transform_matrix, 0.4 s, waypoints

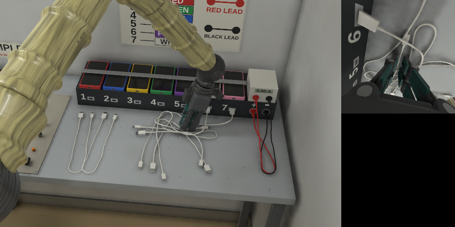R 805 -345 25, -11 22 -97, -91 -42 0, 13. Base. Camera -232 -666 974, 72 27 -64, 37 -93 3
matrix: 0.405 -0.908 -0.107 0.805 -0.881 -0.419 0.221 -0.345 -0.245 0.005 -0.970 0.025; gripper: 0.013
base: 0.000 0.000 0.000

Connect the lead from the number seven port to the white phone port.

matrix: 0.407 -0.907 -0.107 0.804 -0.878 -0.421 0.227 -0.345 -0.251 0.002 -0.968 0.022; gripper: 0.007
